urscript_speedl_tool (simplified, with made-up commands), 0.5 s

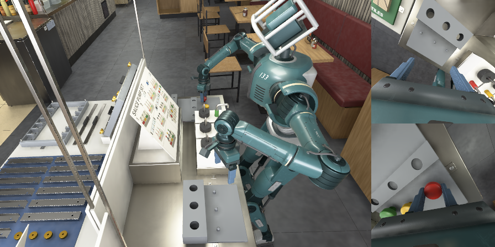R 71 876 1403, 0 100 0, 42 0 91, 40. L 98 662 581, 0 100 -1, -34 1 94, 90. Base. Camera 913, -4 61 79, 100 6 0

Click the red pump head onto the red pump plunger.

right: speedl(in_tool([-0.038, -0.090, -0.126, 0.00, 0.00, 0.00]), a=5)
right: rq_move(252)
left: speedl(in_tool([0.000, 0.000, 0.000, 0.00, 0.00, 0.00]), a=5)
left: rq_move(46)
set_base([0.000, 0.000, 0.000])
